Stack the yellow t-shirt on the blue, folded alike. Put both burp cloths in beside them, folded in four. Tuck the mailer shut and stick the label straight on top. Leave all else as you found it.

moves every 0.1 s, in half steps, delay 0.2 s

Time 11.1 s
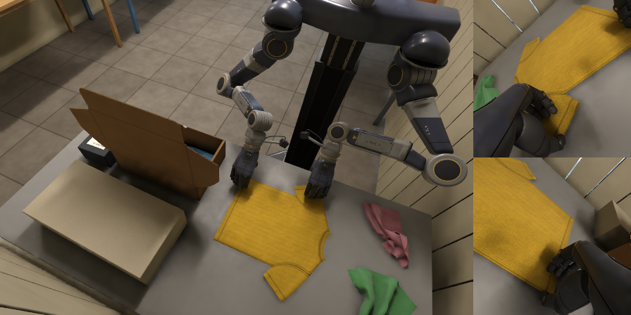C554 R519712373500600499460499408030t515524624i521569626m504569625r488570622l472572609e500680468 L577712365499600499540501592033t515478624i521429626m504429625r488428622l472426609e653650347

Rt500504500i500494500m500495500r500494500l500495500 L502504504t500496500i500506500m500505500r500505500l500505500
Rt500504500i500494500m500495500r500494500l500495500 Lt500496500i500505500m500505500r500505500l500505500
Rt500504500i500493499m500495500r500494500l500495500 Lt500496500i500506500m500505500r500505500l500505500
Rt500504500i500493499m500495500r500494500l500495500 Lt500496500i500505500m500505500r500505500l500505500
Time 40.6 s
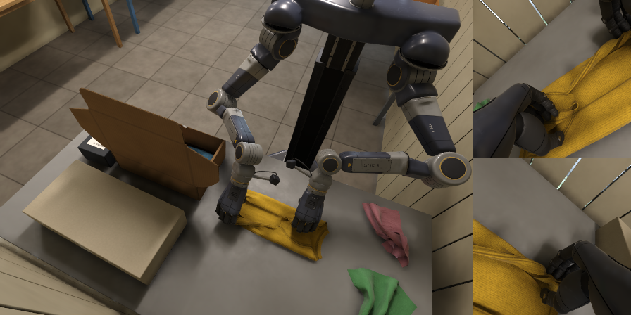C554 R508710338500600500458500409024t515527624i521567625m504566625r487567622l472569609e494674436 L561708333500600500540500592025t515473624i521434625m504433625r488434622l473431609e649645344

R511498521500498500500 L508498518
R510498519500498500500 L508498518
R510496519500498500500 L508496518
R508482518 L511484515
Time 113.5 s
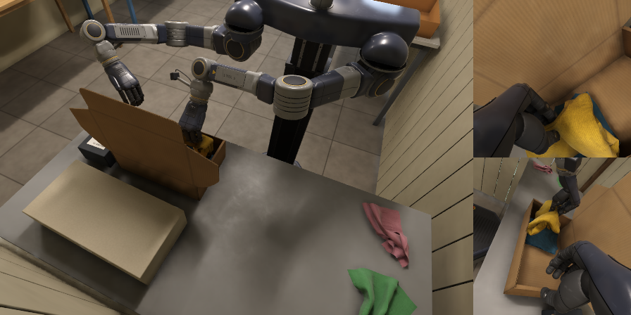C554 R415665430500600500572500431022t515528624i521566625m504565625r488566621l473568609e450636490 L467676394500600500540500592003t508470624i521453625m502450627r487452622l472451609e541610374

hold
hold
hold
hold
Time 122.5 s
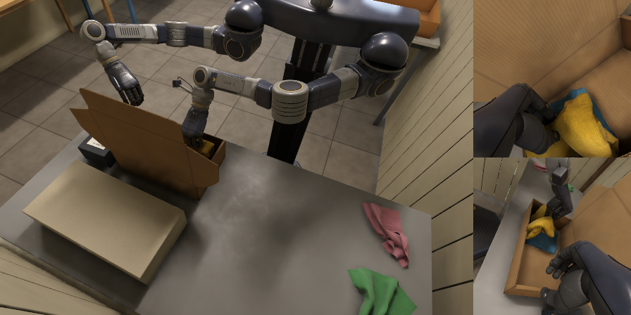C554 R415665430500600500572500431022t515528624i521566625m504565625r488566621l473568609e450636490 L467685394500600499540501592003t508470624i521453625m502450627r487452622l472451609e541615375

L498518487
L498518487
L498516487
L495516485
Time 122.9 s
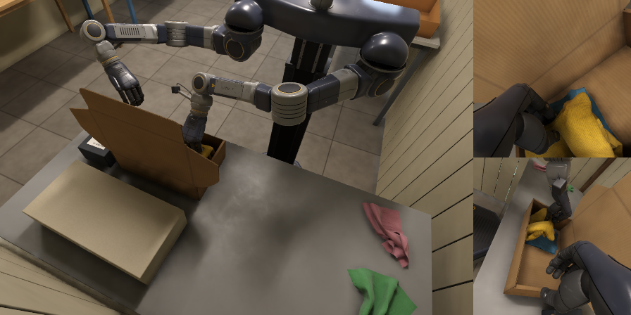C554 R415665430500600500572500431022t515528624i521566625m504565625r488566621l473568609e450636490 L466690391500600499540500592003t508470624i521453625m502450627r487452622l472451609e541617374

L495516482
L495516482
L495514482
L495514482
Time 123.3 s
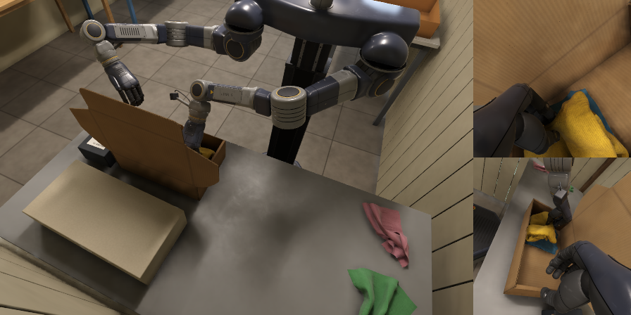C554 R415665430500600500572500431022t515528624i521566625m504565625r488566621l473568609e450636490 L464693388500600499540500592003t508470624i521453625m502450627r487452622l472451609e541620374

L495516482
L496516486503500500500
L498514490507500498500
L497514492508500497500e500508503
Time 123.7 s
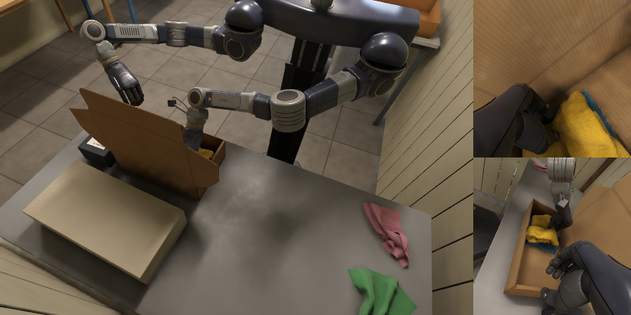C554 R415665430500600500572500431022t515528624i521566625m504565625r488566621l473568609e450636490 L463697384500600500540499592003t508470624i521453625m502450627r487452622l472451609e541623374

L500514492508500497500e501504501
L501508496
hold
hold
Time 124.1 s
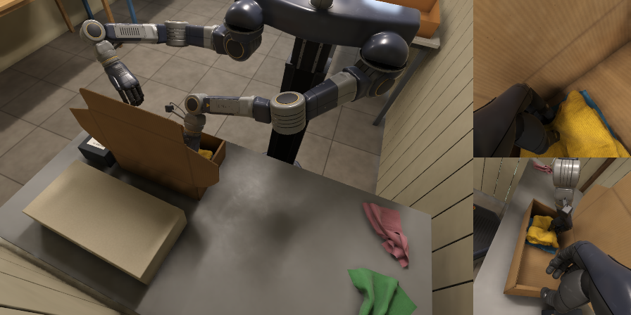C554 R415665430500600500572500431022t515528624i521566625m504565625r488566621l473568609e450635490 L462700382503600506540494591003t508470624i521453625m502450627r487452622l472451609e541624373

hold
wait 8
L503504503
L503510505499500501500
L503514508
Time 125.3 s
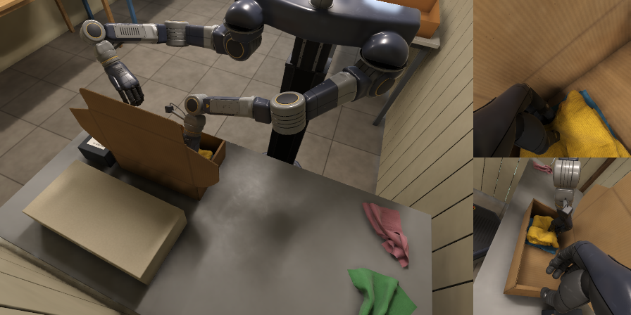C554 R415665430500600500572500431022t515528624i521566625m504565625r488566621l473568609e450635490 L462700382503600506540494591003t508470624i521453625m502450627r487452622l472451609e541624374

L505512507497500500500
L503512505496500502500
L503514505
L503514505499500501500
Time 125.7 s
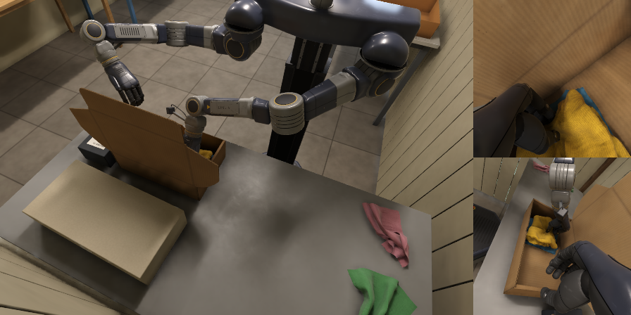C554 R415665430500600500572500431022t515528624i521566625m504565625r488566621l473568609e450635490 L462704383502600503540496591003t508470624i521453625m502450627r487452622l472451609e541626375

L505512507496500502500
L506516508496500502500
L506520508497500503500
L506520508
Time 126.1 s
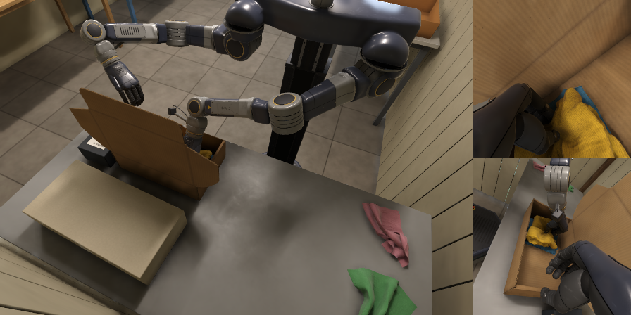C554 R415665430500600500572500431022t515528624i521566625m504565625r488566621l473568609e450635490 L462705384500600501540499591003t508470624i521453625m501450627r487451622l472451609e540627376

L505520507500500500500t511461483
L505520507
hold
hold
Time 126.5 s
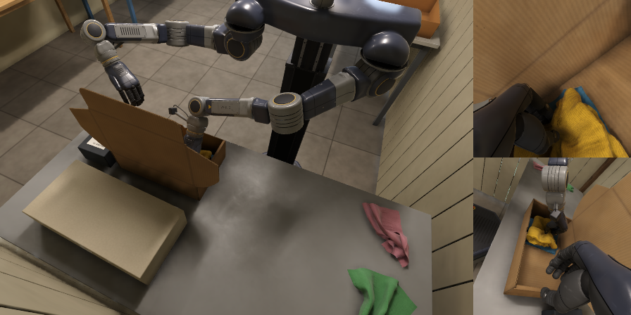C554 R415665430500600500572500431022t515528624i521566625m504565625r488566621l473568609e450635490 L462705384500600500540500591003t508469624i521452625m501450627r487451622l472451609e540627376

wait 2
L506522505t510472490i499509496m503504496r500494501l498494502
Lt508496498i500487501m501486500r499483501l497479503
L506524505t507516501i500470501m500471499r498467501l499471501
Lt507523501i499470499m501476499r500476499l502474498
Lt508527502i499477499m502485498r502488498
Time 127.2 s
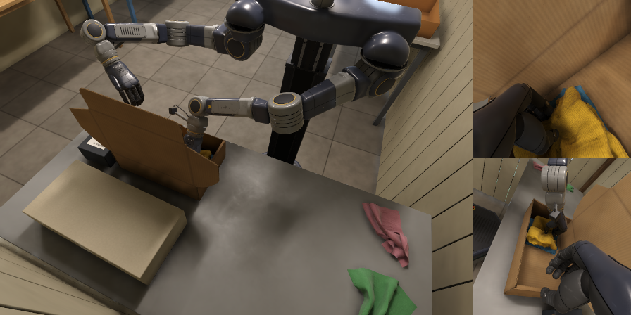C554 R415665430500600500572500431022t515528624i521566625m504565625r488566621l473568609e450635490 L462705384500600500541500591016t509468622i521439626m502435627r486433624l469431612e540627377

L506522508t510527502i500491499m502492499r502495498l502493499
Lt511527502m500496500
L508524515500500500500t511528501
L508526515t512528500
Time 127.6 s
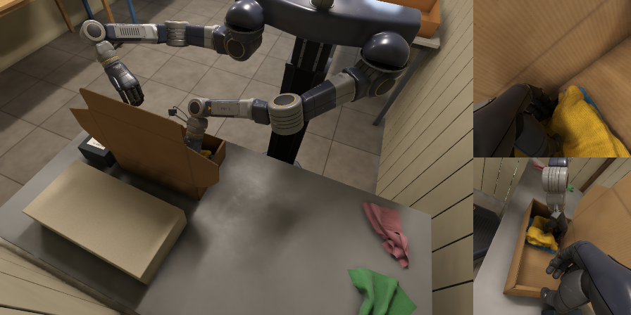C554 R415665429500600500572500431022t515528624i521566625m504565625r488566621l473568609e450635489 L462705383500600500540500592047t512480622i521417625m504418625r488418622l472415610e540627376

Lt512526500
L506528514t510521500
L506530514
Lt507512500
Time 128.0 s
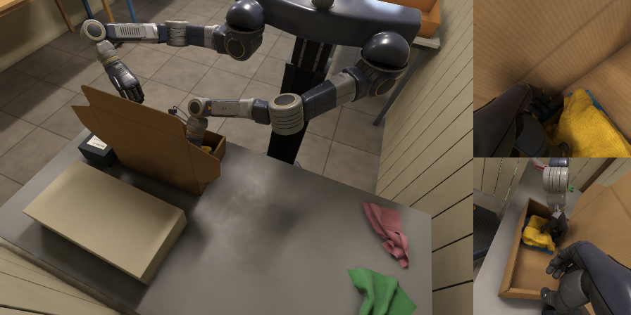C554 R415665430500600500572500431022t515528624i521566625m504565625r488566621l473568609e450635490 L462705383500600501540499592063t517496623i521417625m504417625r488417622l473415610e541627376

L511530515t506509500
L511532515t505507501
Lt504505501
L511534515t504503500
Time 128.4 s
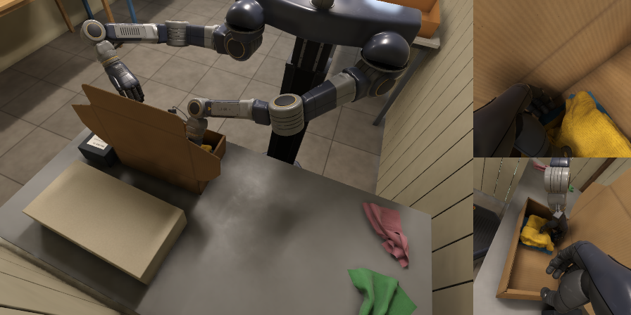C554 R415665430500600500572500431022t515528624i521566625m504565625r488566621l473568609e450635490 L462705383500600502540498592064t518497624i521417625m504417625r488417622l473415610e541628376

L509536514t503501500
Lt503500500
L511536512t503499500
L512538511t503498500
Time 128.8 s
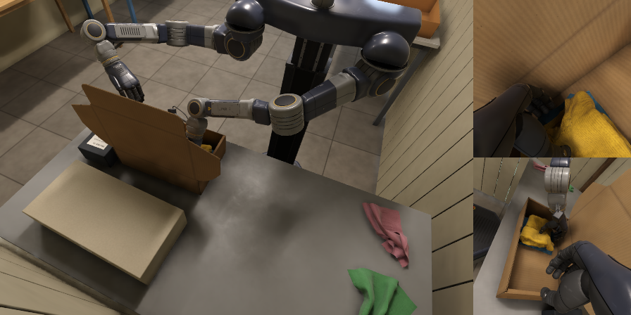C554 R415665430500600500572500431022t515528624i521566625m504565625r488566621l473568609e450635490 L462705384500600503540497592063t517495624i521417625m504417625r488417622l473415610e541628376

L510538509t503497501
Lt503496501
L509538505t502495501
L510538504t502494501
L510538501t503493501
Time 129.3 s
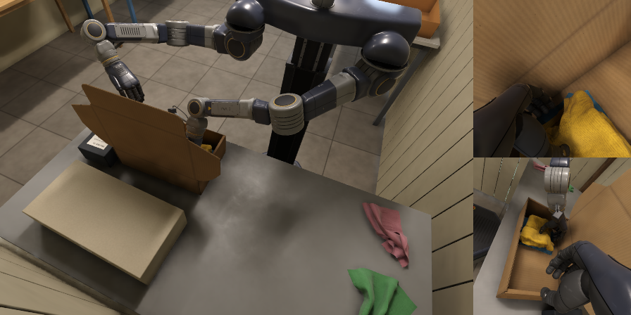C554 R415665430500600500572500431022t515528624i521566625m504565625r488566621l473568609e450635490 L462705384500600504540497591061t515494624i521417625m504417625r488417622l473415610e541628376

L508538500t503492502
L508538500t503491502
L508538500t503489501
L508538497t503488501
Lt503486501
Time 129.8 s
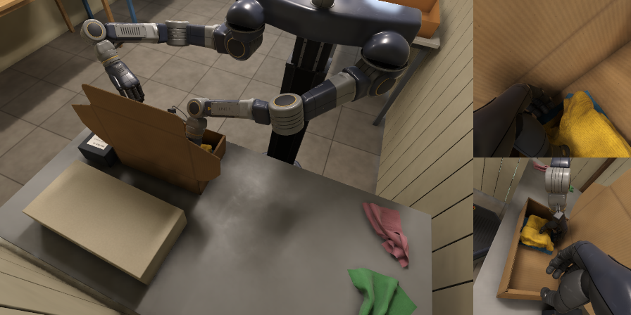C554 R415665430500600500572500431022t515528624i521566625m504565625r488566621l473568609e450635490 L462705384500600504540496591062t515495624i521417625m504417625r488417622l473415610e541628376

L508538497t503485500
L508538494t503484500
Lt503482500
L507538493t503481500
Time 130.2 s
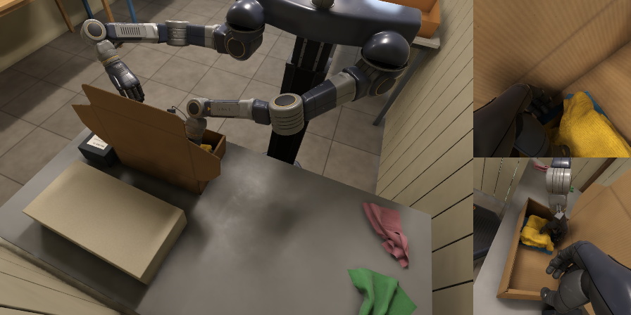C554 R415665430500600500572500431022t515528624i521566625m504565625r488566621l473568609e450635490 L461705384500600504540496591063t515495624i521417625m504417625r488417622l473415610e541628376

L505538491t503480499
L507538490t503478499
Lt503477499
L507536490t503476499
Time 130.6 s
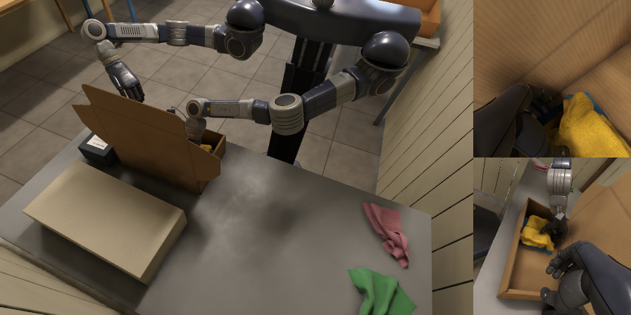C554 R415665430500600500572500431022t515528624i521566625m504565625r488566621l473568609e450635490 L461706383501600505540496591062t515495624i521417625m504417625r488417622l473415610e541628376

L505538488
Lt503475498
L507538490t504474498
Lt504474498
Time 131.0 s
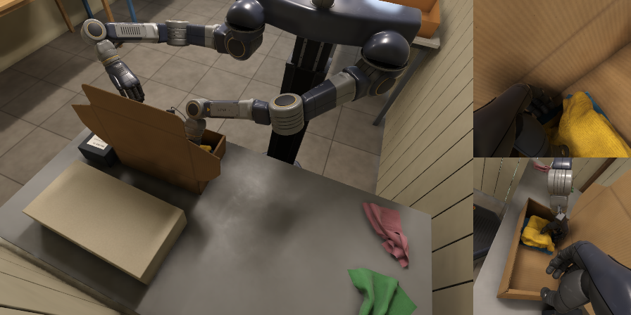C554 R415665430500600500572500431022t515528624i521566625m504565625r488566621l473568609e450635490 L461706383501600505540496591060t514493624i521417625m504417625r488417622l473415610e541629376

Lt504475498
Lt505474498
Lt505474498
Lt505474498
L508538488490498502500t505474498
hold
L506536487
L506528484487498502500
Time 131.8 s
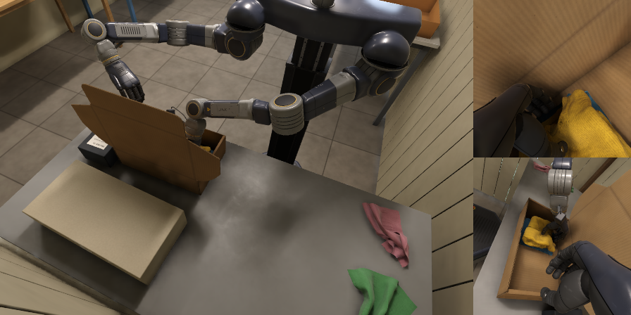C554 R415665430500600500572500431022t515528624i521566625m504565625r488566621l473568609e450635490 L461705383501600505540495591056t515488624i521417625m504417625r488417622l473415610e541629376

L507518480485498502500t504479497e495500509
L506510478485498502500
L506496481486500504500t501485498
L511470497490500502500t500496500
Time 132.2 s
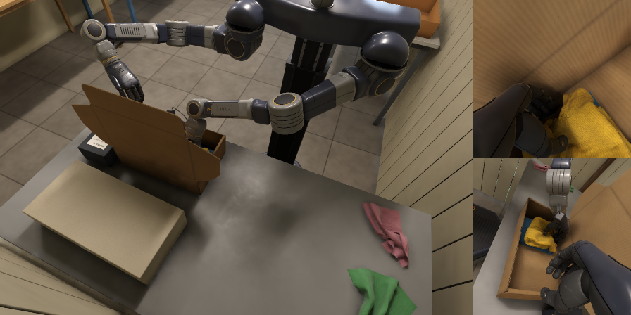C554 R415665430500600500572500431022t515528624i521566625m504565625r488566621l473568609e450636490 L461705381500600500539500592041t519473623i521417625m504417625r488417622l473415610e540627376

L516446509t498503501
L518434519t497511502
L518432519t497517502e504456490
L518434516t497515501
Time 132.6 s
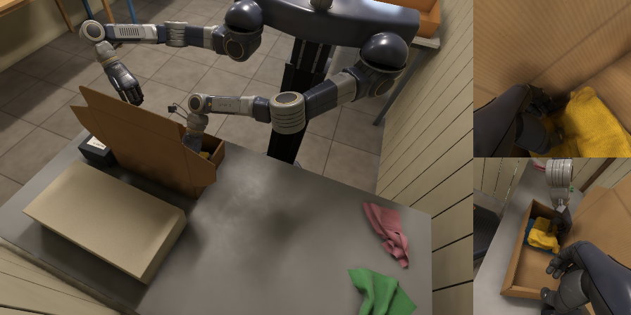C554 R415665429500600500572500431022t515528624i521566625m504565625r488566621l473568609e450635490 L464694382499600496539504592043t517475624i521417625m504417625r488417622l473415610e541621373

L515436516t498510500
R503500500 L515438516
L515446513
L510470509e501482501
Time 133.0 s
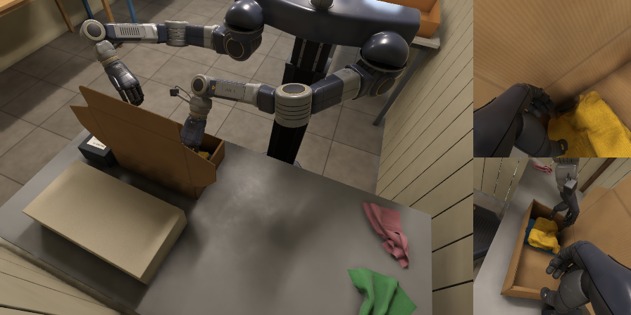C554 R415665430500600500572500431022t515528624i521566625m504565625r488566621l473568609e450635490 L467681385499600495539504592055t515488625i521417625m504417625r488417622l473415610e543613371

L504490504e499492504
Le499496504
hold
hold
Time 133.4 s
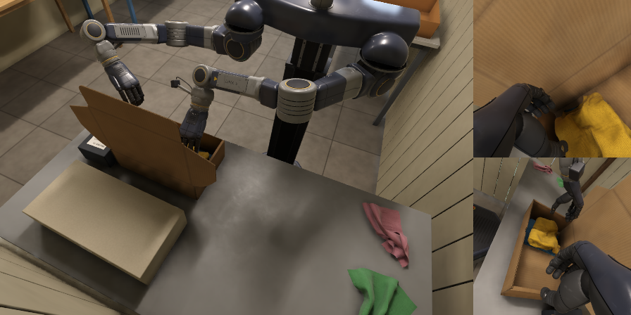C554 R415665430500600500572500431022t515528624i521566625m504565625r488566621l473568609e450635490 L468677386499600496539504592056t515488625i521417625m504417625r488417622l473415610e543610371

hold
hold
L501502501
hold
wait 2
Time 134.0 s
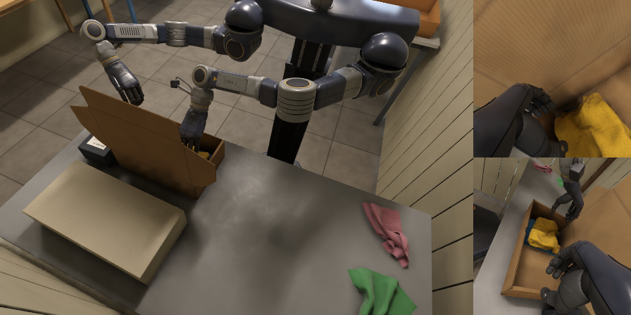C554 R415665430500600500572500431022t515528624i521566625m504565625r488566621l473568609e450636490 L468678386500600496539504592056t515488625i521417625m504417625r488417622l473415610e543610371

L485518505501500501500t500506500i500495501m500495500r500494500l500495499
L465538512503500500500t500508500i500492501m500492500r500492500
L457544515504500498500i500494500
L457542515
L458542514504502501500
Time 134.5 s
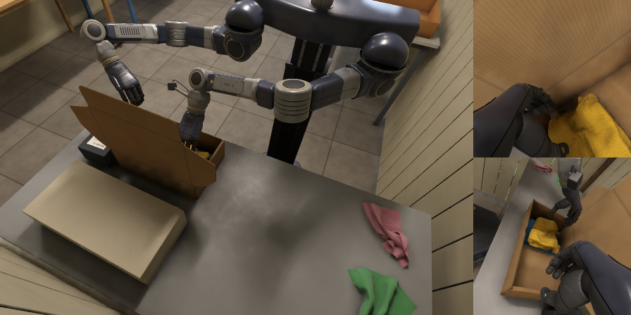C554 R415665429500600500572500431022t515528624i521566625m504565625r488566621l473568609e450636490 L462683388500600497539502592068t515494625i521411626m504411626r487411622l473411609e539616377

L462542512
L478536507
L495530503
L503526500
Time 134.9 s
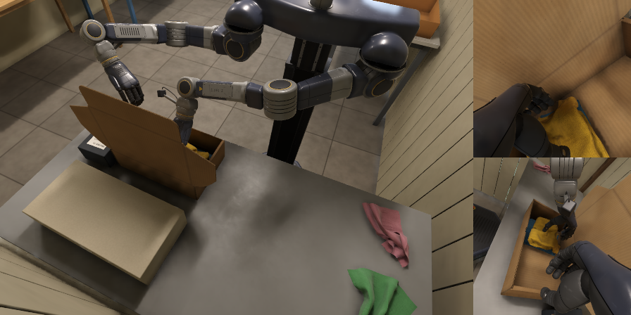C554 R415665430500600500572500431022t515528624i521566625m504565625r488566621l473568609e450636490 L453694391500600500540500592071t515496625i521410625m504410625r487410622l473410609e536624387

L503526500
L503526500
L504526501
L503514503
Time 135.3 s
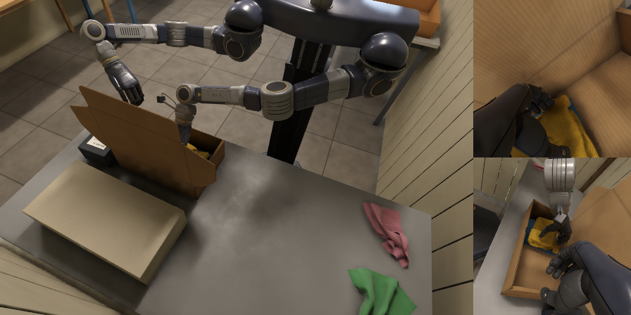C554 R415665429500600500572500431022t515528624i521566625m504565625r488566621l473568609e450636490 L452700390500600500540500592071t515496625i521410625m504410625r487410622l473410609e536628389

hold
L504498501
hold
hold
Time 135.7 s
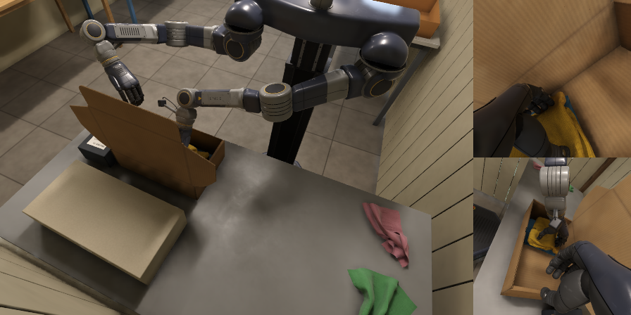C554 R415665430500600500572500431022t515528624i521566625m504565625r488566621l473568609e450636490 L452702391500600500540500592071t515496625i521410625m504410625r487410622l473410609e536629390

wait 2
L503500500
L503502500
L503502503
L503502503
L504502501
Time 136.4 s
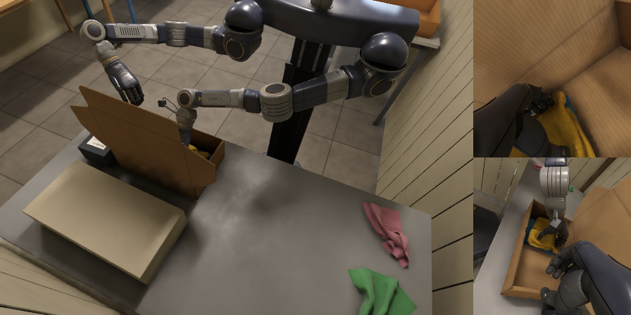C554 R415665430500600500572500431022t515528624i521566625m504565625r488566621l473568609e450636490 L452702390500600500540500592071t515496625i521410625m504410625r487410622l473410609e536629390

hold
L503500500
L503502500
Lt500501500
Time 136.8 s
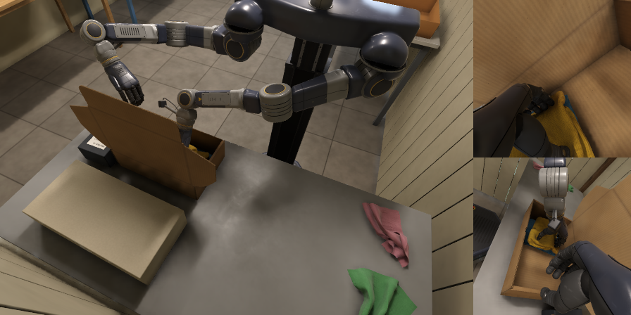C554 R415665430500600500572500431022t515528624i521566625m504565625r488566621l473568609e450636490 L452703390500600500540500592071t515496625i521410625m504410625r487410622l473410609e536630390

L504500501t500501499
L504500501
hold
L503500500
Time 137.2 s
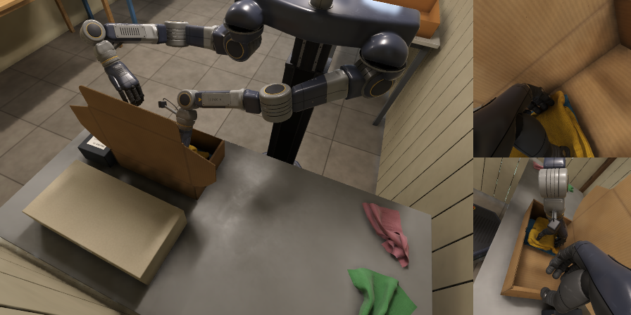C554 R415665430500600500572500431022t515528624i521566625m504565625r488566621l473568609e450636490 L453704390500600500540500592072t515497624i521410625m504410625r487410622l473410609e536630390

L503502500
hold
Lt500500501
hold
hold
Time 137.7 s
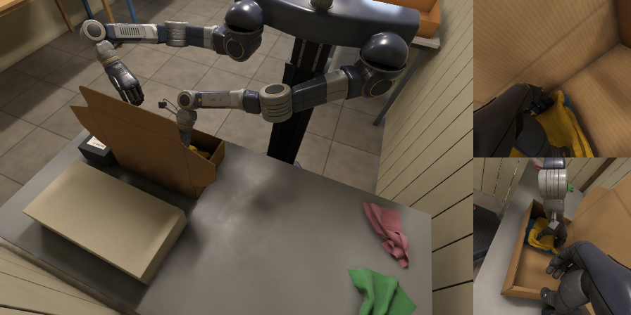C554 R415665430500600500572500431022t515528624i521566625m504565625r488566621l473568609e450636490 L452704390500600500540500592072t515497624i521410625m504410625r487410622l473410609e536630390

Lt501500500
hold
L503502503
L503504503
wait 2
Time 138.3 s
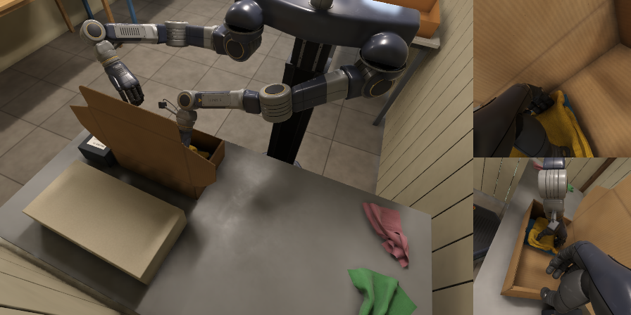C554 R415665430500600500572500431022t515528624i521566625m504565625r488566621l473568609e450636490 L452704391500600500540500592072t515497624i521410625m504410625r487410622l473410609e536631391

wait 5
L504502501t500506500i500494500m500495500r500494500l500495499
Lt500516499i500487500m500486500r500490500l500489496
L504502504t500519497i500483498m500486500r500486500l500489495
L506500505t501517495i500492498l499491496
L506500505i500499500
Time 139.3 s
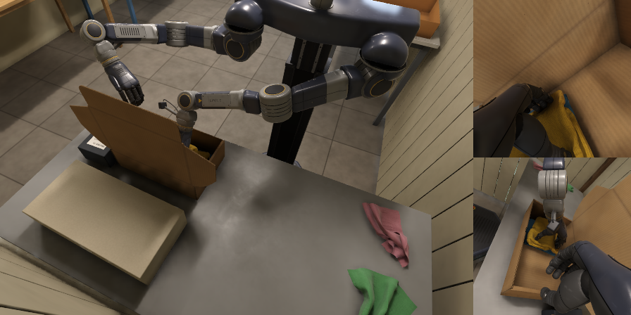C554 R415665429500600500572500431022t515528624i521566625m504565625r488566621l473568609e450636490 L453705391500600500540500592096t515512623i521394624m504396626r487397622l472399604e536631391

L504500504l500498499
L504500504t500502499
L504500504t501499500
L504500504t502496501
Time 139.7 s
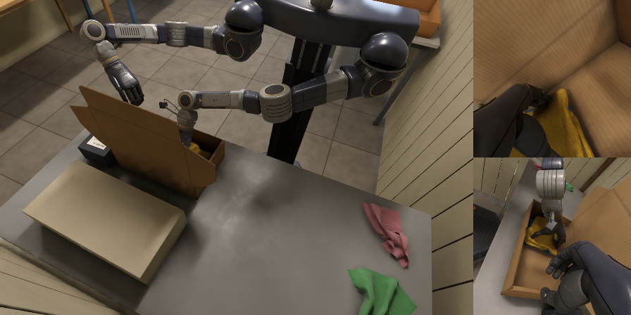C554 R415665430500600500572500431022t515528624i521566625m504565625r488566621l473568609e450636490 L453705391500600500540500592096t516518620i521395624m504395626r487394622l472396603e536631391

L506500505t502494502
L506502505t502494502
L504502504t502494502
Lt503495502
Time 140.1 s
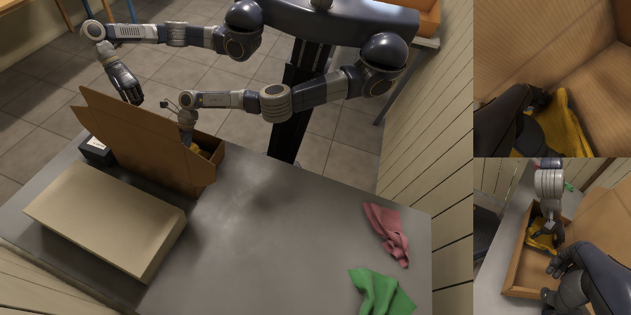C554 R415665430500600500572500431022t515528624i521566625m504565625r488566621l473568609e450636490 L453705392500600500540500592096t517513622i521395624m504395626r487394622l472396602e536631390

L503500503t503495502
Lt504495501
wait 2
Lt502498501
hold
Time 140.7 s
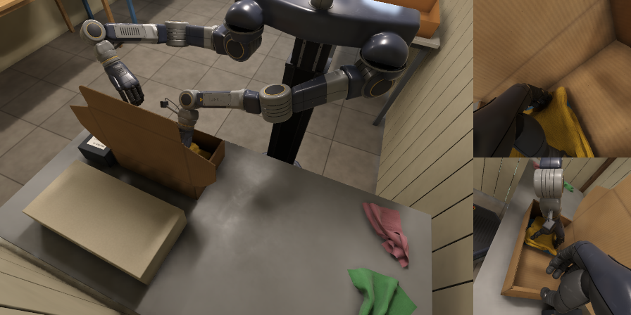C554 R415665430500600500572500431022t515528624i521566625m504565625r488566621l473568609e450636490 L453705393500600500540500591096t518510622i521395624m504395626r487394622l472396602e536631391

hold
L503490500
L503480500
L503474500t502498500
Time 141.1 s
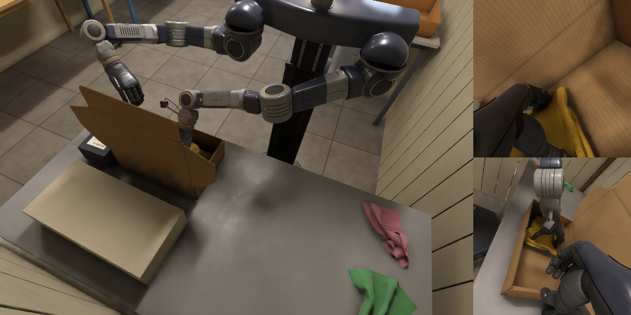C554 R415665430500600500572500431022t515528624i521566625m504565625r488566621l473568609e450636490 L454704393500600500540500592096t519509623i521395624m504395626r487394622l472396602e536631390

L503472503t499501500
L503472503t497503500
L503476500
L503484500
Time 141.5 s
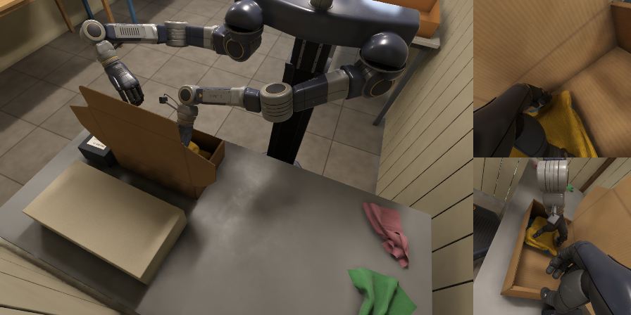C554 R415665430500600500572500431022t515528624i521566625m504565625r488566621l473568609e450636490 L453699393500600500540500592096t519510623i521395624m504395626r487394622l472396602e536628389

Lt498500500
Lt498500500
hold
L506498500t499496501i500507501m500504500r500504500l500503502
L512494495t500488501i500515501m500511500r500512500l500509505
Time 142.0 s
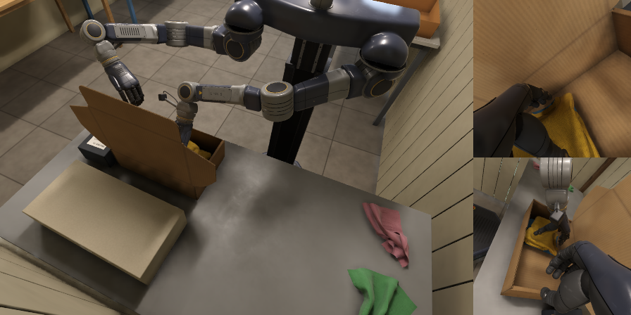C554 R415665430500600500572500431022t515528624i521566625m504565625r488566621l473568609e450636490 L453697393500600500540500592096t515511623i521395624m504395626r487394622l472396602e536627388

L521488489i500513501m500511500r500512500
L526486486t500490500i500504500m500511500r500510500l500508504
L526486486t500497500i500502500m500505500l500502501
L525484487t499500500i500499500m501500500l500503501e511482472
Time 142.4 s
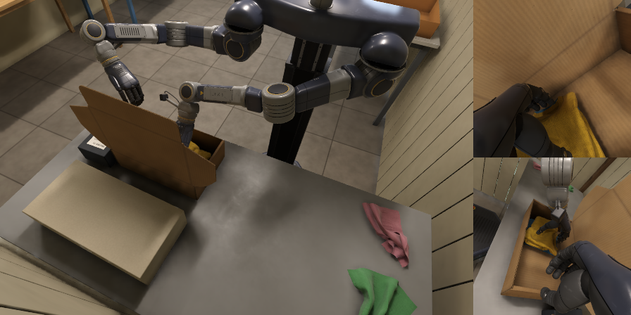C554 R415665430500600500572500431022t515528624i521566625m504565625r488566621l473568609e450636490 L457695391500600500540500592075t515498625i521409626m504407626r488407622l472405607e538625382

L525486487t500493500i500503500m500501500
L525496484t500498500i500501500m500502500
L526506486t500493500i500503500m500503500
L526508486t500502500i500500499m500501500
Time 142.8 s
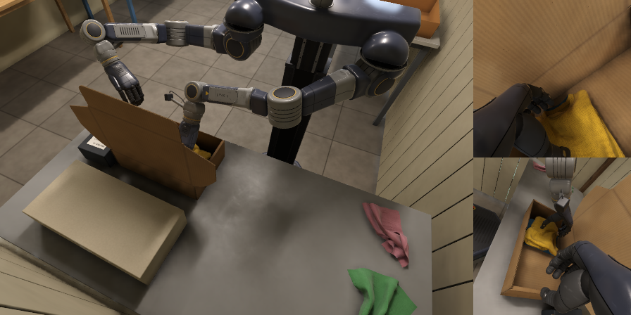C554 R415665430500600500572500431022t515528624i521566625m504565625r488566621l473568609e450635490 L462693387500600500540500592069t515494625i521411626m504410626r488410622l472408608e540622375

L526508486
L525508487i500499500
L523508489
L515512492
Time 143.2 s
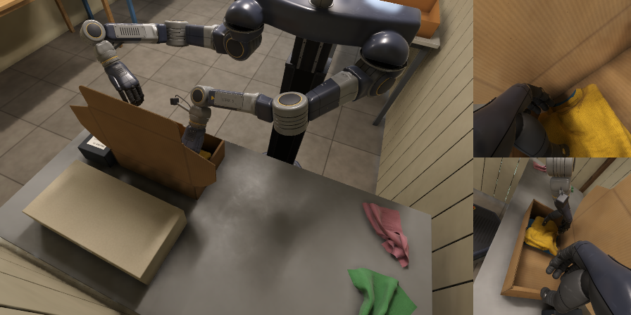C554 R415665429500600500572500431022t515528624i521566625m504565625r488566621l473568609e450635490 L467695384500600500540500592069t515495625i521411625m504411626r488410622l472408608e543623370

L505518497e497504503
L501520501
L501518501
L504518501
